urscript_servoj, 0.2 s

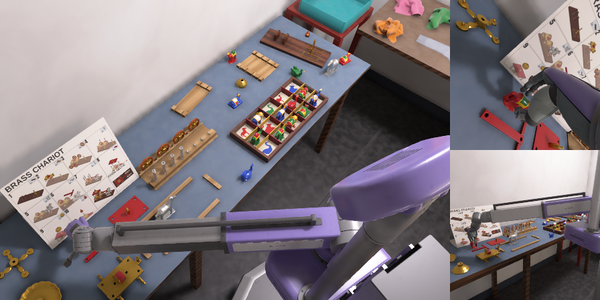R joints -57 81 303 -34 -60 48, 580 666 51, 5 -17 -98, 95 30 0, 34, tips 15 23 122, 23 73 123, 6 72 123, -9 31 78, -18 32 70. Torso joints 682. Base. Camera -113 593 1405, 46 -35 -82, -55 -84 5
servoj([-0.9993, 1.4060, 0.303, -0.5997, -1.0493, 0.8459])
rq_move(161)
set_thumb([0.015, 0.023, 0.122])
set_index([0.023, 0.073, 0.123])
set_middle([0.006, 0.072, 0.123])
set_ring([-0.009, 0.031, 0.078])
set_little([-0.018, 0.032, 0.070])
set_torso([0.682])
set_base([0.000, 0.000, 0.0000])

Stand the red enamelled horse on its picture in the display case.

servoj([-0.9988, 1.4040, 0.302, -0.5972, -1.0421, 0.8385])
rq_move(187)
set_thumb([0.015, 0.028, 0.122])
set_index([0.023, 0.070, 0.123])
set_middle([0.006, 0.066, 0.123])
set_little([-0.018, 0.032, 0.071])
